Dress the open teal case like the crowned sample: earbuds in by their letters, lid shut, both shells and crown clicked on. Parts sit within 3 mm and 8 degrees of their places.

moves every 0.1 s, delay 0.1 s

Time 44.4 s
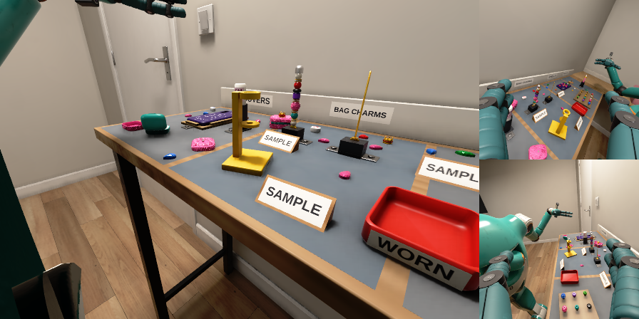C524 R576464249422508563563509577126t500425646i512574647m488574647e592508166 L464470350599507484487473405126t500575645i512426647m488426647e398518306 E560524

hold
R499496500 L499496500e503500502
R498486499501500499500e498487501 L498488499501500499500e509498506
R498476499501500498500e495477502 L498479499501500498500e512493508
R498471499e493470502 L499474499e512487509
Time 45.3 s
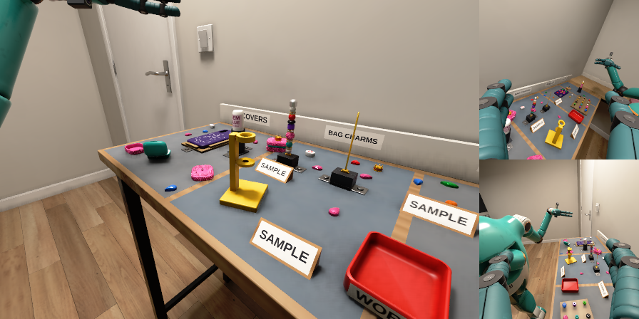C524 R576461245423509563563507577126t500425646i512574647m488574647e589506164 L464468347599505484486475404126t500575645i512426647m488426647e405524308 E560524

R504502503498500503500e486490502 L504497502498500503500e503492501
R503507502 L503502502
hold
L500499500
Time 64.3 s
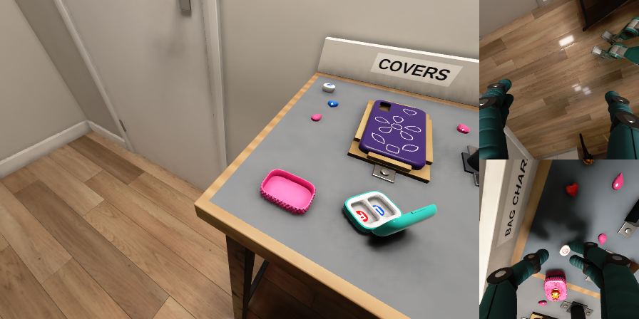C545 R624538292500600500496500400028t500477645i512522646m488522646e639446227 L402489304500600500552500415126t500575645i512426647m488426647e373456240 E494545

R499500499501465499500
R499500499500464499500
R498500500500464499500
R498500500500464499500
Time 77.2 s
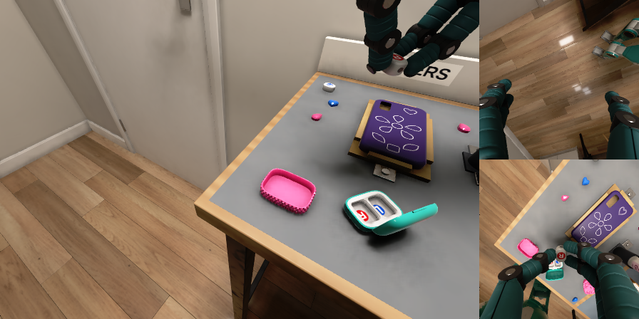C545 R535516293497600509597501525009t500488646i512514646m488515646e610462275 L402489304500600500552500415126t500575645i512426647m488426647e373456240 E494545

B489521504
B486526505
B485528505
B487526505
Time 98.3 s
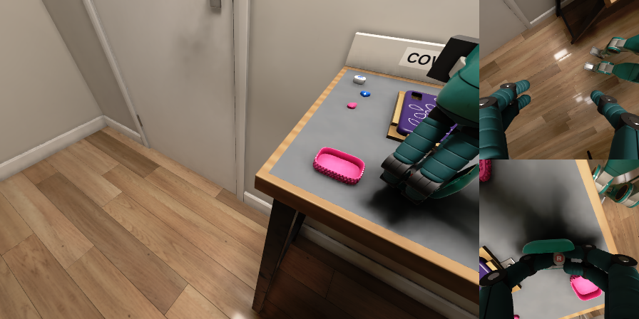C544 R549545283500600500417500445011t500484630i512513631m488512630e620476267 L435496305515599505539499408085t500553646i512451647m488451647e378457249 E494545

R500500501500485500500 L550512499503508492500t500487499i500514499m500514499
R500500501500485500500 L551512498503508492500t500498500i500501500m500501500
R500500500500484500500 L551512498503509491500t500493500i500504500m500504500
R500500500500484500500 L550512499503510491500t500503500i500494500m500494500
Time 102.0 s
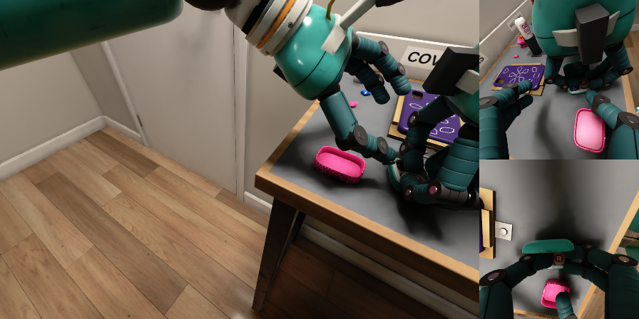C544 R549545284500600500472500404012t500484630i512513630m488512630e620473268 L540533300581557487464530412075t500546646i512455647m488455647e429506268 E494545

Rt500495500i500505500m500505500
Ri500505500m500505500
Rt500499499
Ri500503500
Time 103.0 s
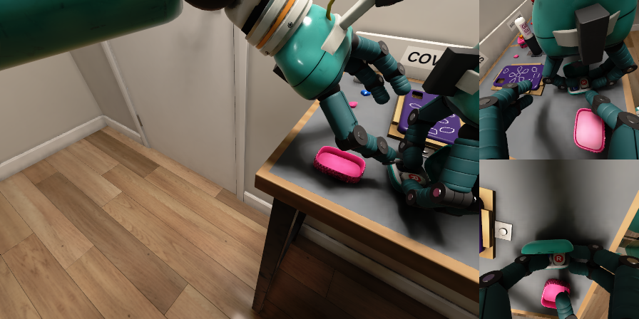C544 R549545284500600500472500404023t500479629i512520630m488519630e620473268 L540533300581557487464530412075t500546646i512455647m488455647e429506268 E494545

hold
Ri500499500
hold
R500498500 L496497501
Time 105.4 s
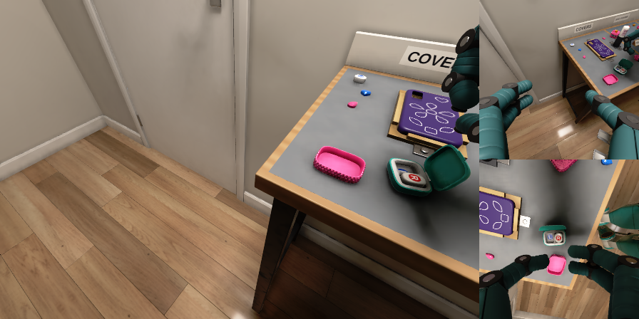C544 R549526284500600501472501404023t500479629i512519630m488519630e621463268 L464495318564561547555506417075t500546646i512455647m488455647e375482243 E494545

L459483513496486500500
L463485512496488500500
L468487511497489500500
L474490509498491500500
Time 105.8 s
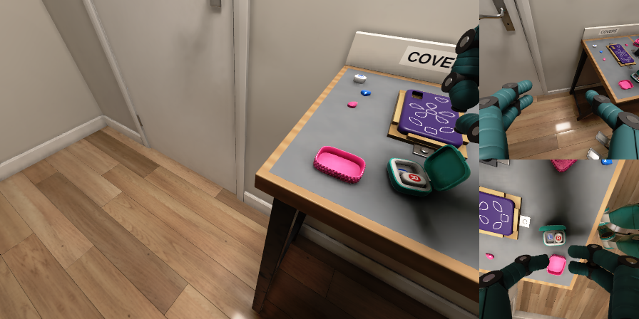C544 R549526284500600501472501404023t500479629i512519630m488519630e621463268 L447488323554563555571501429075t500546646i512455647m488455647e370474236 E494545

L481493506499494500500
L488495504499496500500
hold
L499499501
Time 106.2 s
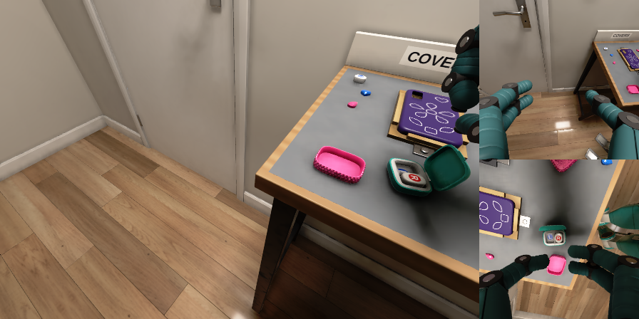C544 R549526284500600501472501404023t500479629i512519630m488519630e621463268 L439485326550564558577499436075t500546646i512455647m488455647e369471234 E494545

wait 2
Rt500498503i500502503m500502503
Rt500488511i500514511m500514511
Rt500470517i500533517m500533517
Rt500457513i500542513m500542513
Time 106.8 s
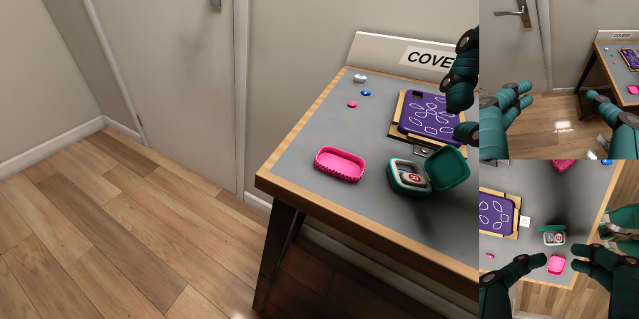C544 R549526284500600501472501404038t500472637i512527639m488527638e621463268 L439485326549564558577500436075t500546646i512455647m488455647e369471234 E494545

Rt500461505i500536505m500536505
Rt500475499
Rt500488498i500513498m500513498
Rm500507499
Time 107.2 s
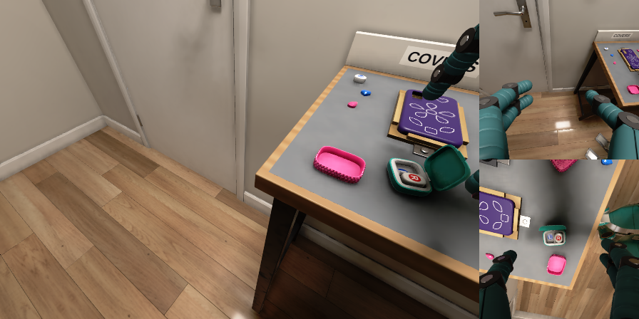C544 R549526284500600501472501404124t500428646i512568648m488568647e621463268 L439485326549564558576500436075t500546646i512455647m488455647e369471234 E494545

hold
hold
R501495502502496505500t500509500i500491500m500491500
R502490504505491509500t500513500i500488500m500488500
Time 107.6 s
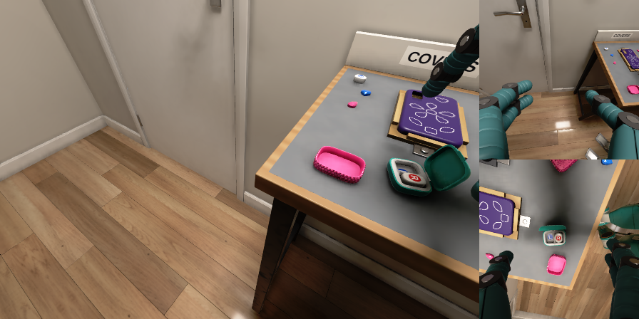C544 R549526284500600501473501404126t500425645i512574647m488574647e621463268 L439485326549564558576500436075t500546646i512455647m488455647e369471234 E494545

R504488508509487512500t500511500i500489500m500489500
R505489513511484514500t500508499i500490499m500489499
R506491519514482516500t500506500i500489500m500489500
R507492523517480516500t500506500i500489500m500489500
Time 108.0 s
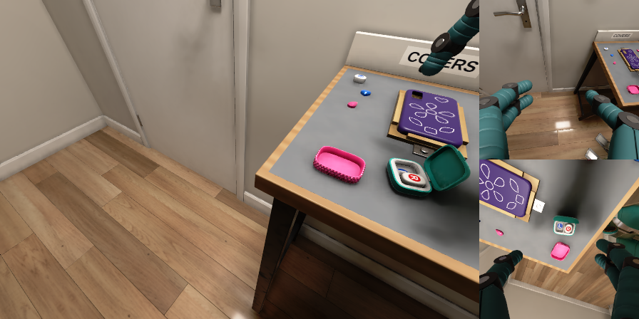C544 R550521288480597512492510401101t500440646i512558647m488558647e630458257 L439485326550564558576500436075t500546646i512455647m488455647e369471234 E494545

R508494525521479515500t500506500i500488500m500488500
R508495526523479514500t500507500i500489500m500488500
R507496528524479511500t500508500i500488500m500488500
R507497530526480509500t500508500i500488500m500488500
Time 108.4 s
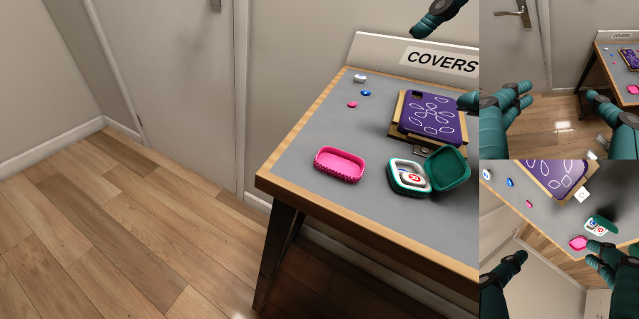C544 R552518299453584528517540410079t500447646i512544647m488543647e637452241 L439485326550564558576500436075t500546646i512455647m488455647e369471234 E494545

R507498531527481505500t500509500i500488500m500488500
R508499531527481502500t500509500i500488500m500488500
R507499533527481498500t500509500i500488500m500488500
R507500534527482494500t500511500i500494500m500495500
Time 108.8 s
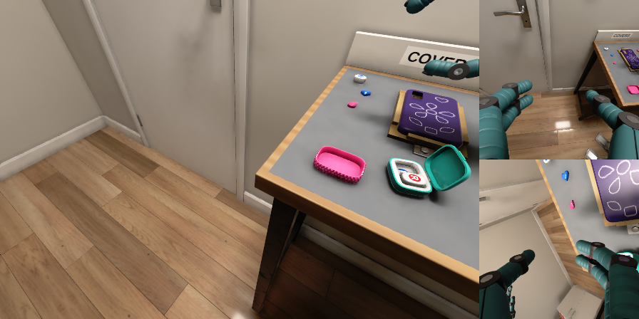C544 R554517313437566541536571439054t500458646i512530647m488529647e638452237 L439485326549564558576500436075t500546646i512455647m488455647e369471234 E494545

R507501536525481489500t500512500i500495500m500495500
R507502537523481484500t500512500i500497500
R505503536520480481500t500501499
R504505535516481478500t500504499i500495499m500495499
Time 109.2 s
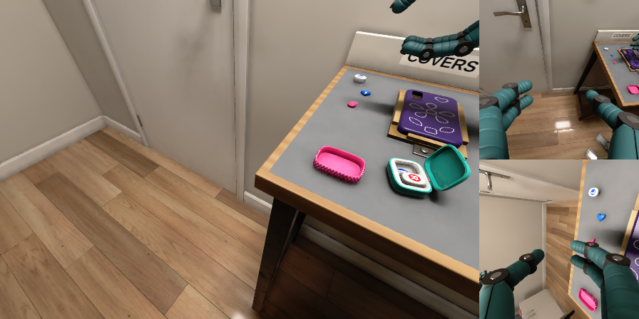C544 R557518329436562545560577480035t500471646i512523647m488523647e637463243 L439485326549564558577500436075t500546646i512455647m488455647e369471234 E494545

R504507533511481475500t500502500i500499500m500499500
R503508532507480473500t500505499i500498499m500498499
R502510530504480473500t500507499i500496499m500496499
R502512527501480474500t500500501i500501500m500501500
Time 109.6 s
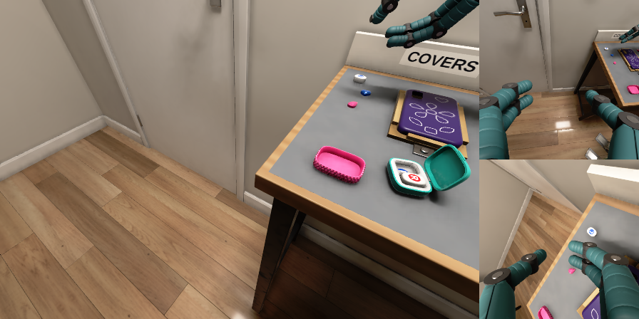C544 R559521343448577537585551513029t500474645i512521646m488521646e630470256 L439485326549564558577500436075t500546646i512455647m488455647e369470234 E494545

R502514524498479474500t500501500i500499500m500499500
R501516522496479474500t500500501i500503501m500503501
R500518518493480476500
R500520514492480478500
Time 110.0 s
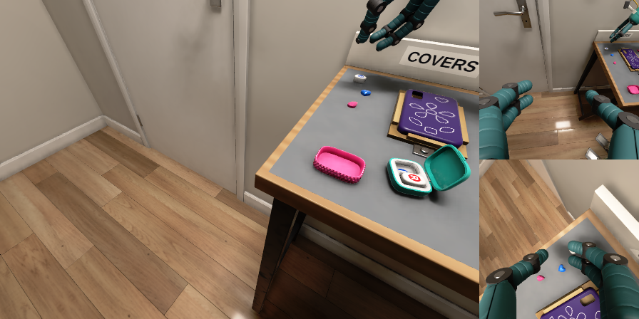C544 R561528353471593521590518540027t500476645i512521646m488521646e615471274 L439485326549565558577500436075t500546646i512455647m488455647e369470234 E494545

R499518509492483481500
R499516505492486484500
R499513503494488488500
R499511502495490491500
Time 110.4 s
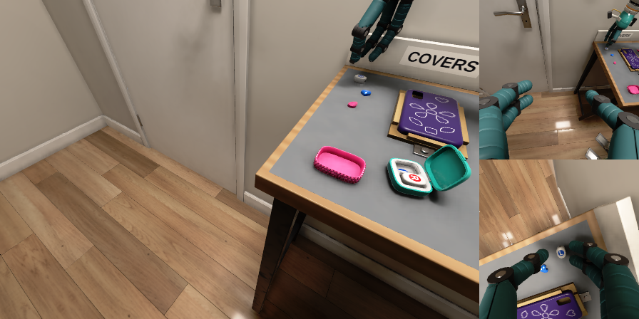C544 R561536356494600504580503560028t500477646i512522647m488522647e597471286 L439485326549564558577500436075t500546646i512455647m488455647e369470234 E494545

R500507501497495495500
hold
R501501499500500499500
hold
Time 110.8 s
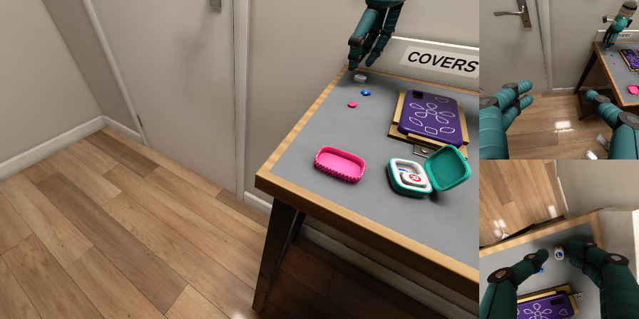C544 R561538357500600500575500566028t500477646i512522647m488522647e591472289 L439485326549564558576500436075t500546646i512455647m488455647e369470234 E494545

hold
R501500499
R503500497500499500500
R504501496500498500500
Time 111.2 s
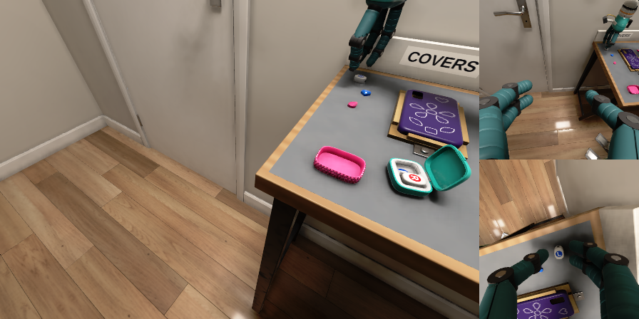C544 R562538356500600500575500566028t500477646i512522647m488522647e591472289 L439485326549564558576500436075t500546646i512455647m488455647e369471234 E494545

R503502495499497500500
R503502496499497500500
R502503497500497500500
R502504498500497500500
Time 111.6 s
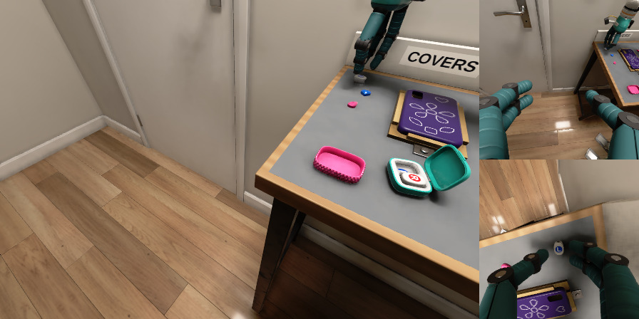C544 R563539354500600500573500569028t500477646i512522647m488522647e593472288 L439485326549564558576500436075t500546646i512455647m488455647e369471234 E494545

R501505499500497500500
R500506499500497500500
R500506500
R500506500
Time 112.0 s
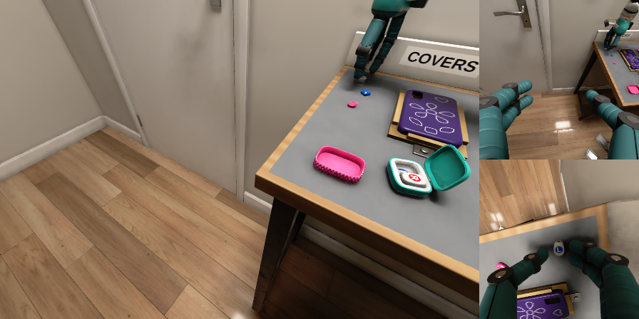C544 R563541354500600500569500572028t500477646i512522647m488522647e594473287 L439485326549564558576500436075t500546646i512455647m488455647e369471234 E494545

R500506500
R500506500
R500505500
R500505500
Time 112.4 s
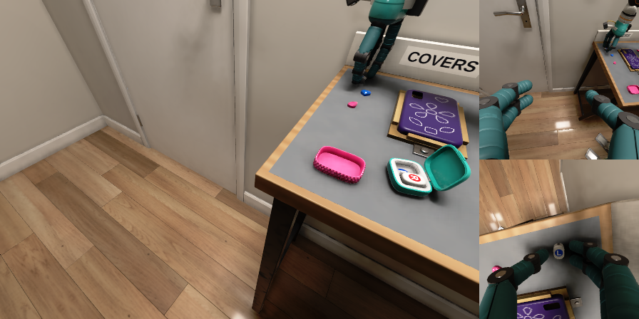C544 R563544354500600500569500572028t500477646i512522647m488522647e593474287 L439485326549564558576500436075t500546646i512455647m488455647e369471234 E494545

R500504500
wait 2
Rm500501500
R500500500t500505500i500495500m500496500
Rm500495500
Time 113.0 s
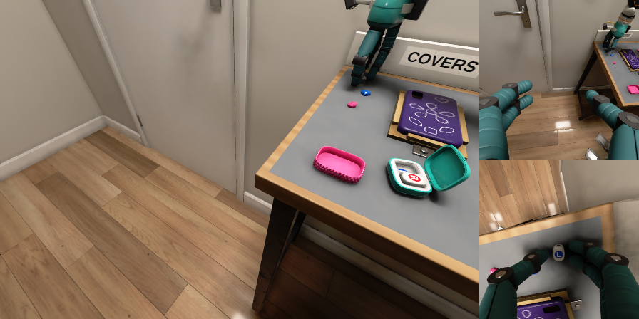C544 R563545354500600500569500572028t500477646i512522647m488522647e593475287 L439485326549564558576500436075t500546646i512455647m488455647e369471234 E494545

Rt500506500i500494500 L500500500
Rt500506500i500494500m500495500
Rt500506500i500494500m500495500
Rt500506500i500494500m500495500
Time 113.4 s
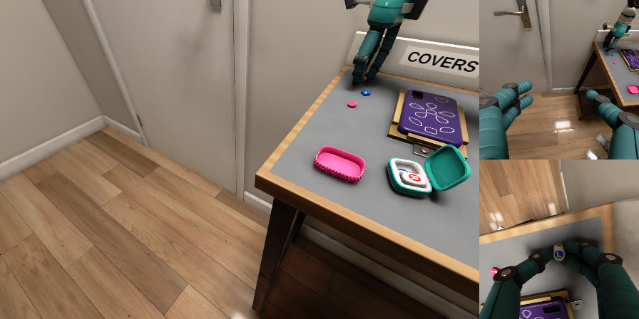C544 R563545354500600500569500572015t500484646i512515647m488516647e593475287 L439485326549564558576500436075t500546646i512455647m488455647e369471234 E494545

Rt500503500i500497500m500495500
Rt500500499i500499499m500495500
Rt500505498i500496498m500498499
Rt500508497i500493498m500497498
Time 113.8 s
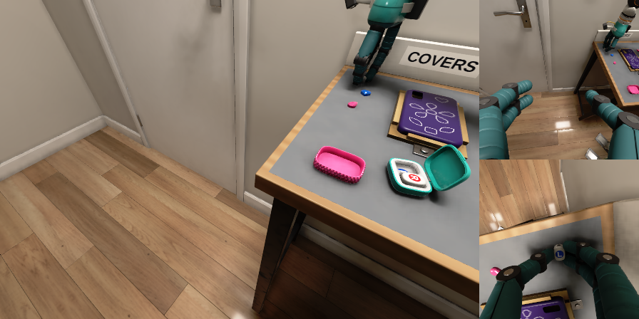C544 R563545354500600500569500572011t500485646i512513647m488512647e593475287 L439485326549564558576500436075t500546646i512455647m488455647e369471234 E494545

Rt500512495i500492497m500495497
Rt500511496
Ri500492497m500494498
Rt500509497
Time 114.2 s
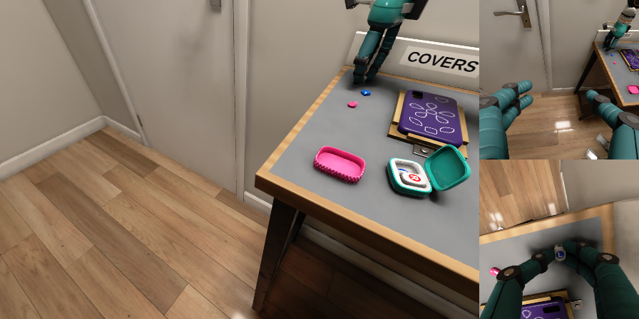C544 R563545354500600500569500572009t500487645i512513647m488513646e593475287 L439485326549564558576500436075t500546646i512455647m488455647e369471234 E494545

hold
hold
R500493500502501500500
R500485500506503500500
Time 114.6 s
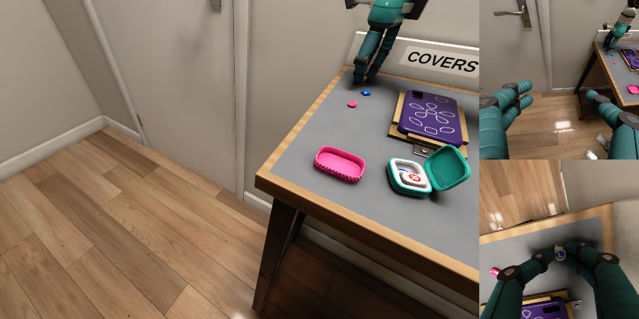C544 R563545354500600500570500572009t500487646i512513647m488513647e593475287 L439485326549564558576500436075t500546646i512455647m488455647e369471234 E494545

R501482499512508501500
R501483498517513502500
R501482497523516503500
R501480497526518505500
